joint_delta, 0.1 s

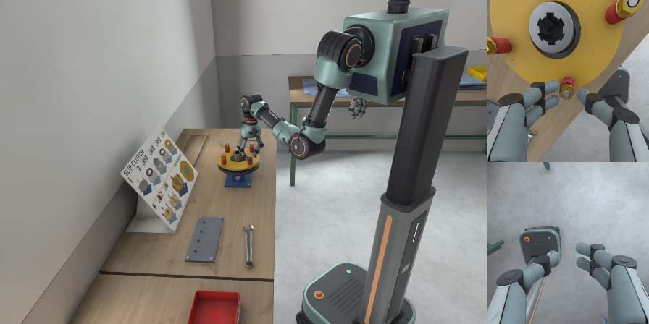R joints -8 28 121 29 -109 104, 362 -322 1040, 0 0 -100, 0 -100 0, 22, tips 0 -20 145, 12 19 146, -12 19 147. L joints 6 7 101 4 -108 76, 447 289 1001, 0 6 -100, -24 -97 -6, 23, tips 0 21 145, 12 -19 147, -12 -19 147. Torso joints 931. Base. Camera -561 1053 1699, 70 -51 -50, -60 -80 -4

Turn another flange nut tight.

R500500500500500500499t500500500i500499499m500500500 L511501487504489784501t500500500i500499500m500499500 B500500500
